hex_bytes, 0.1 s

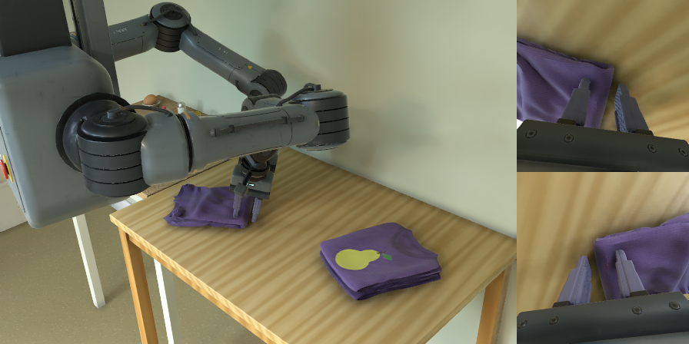R -71 747 1176, -21 97 13, -97 -23 13, 35. L -57 748 1285, -23 97 -7, 97 22 -13, 35. Base. Camera 777, -3 47 88, 100 5 0

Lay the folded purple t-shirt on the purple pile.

8027FB8228008008009FE80380381A8008008009DE800800800
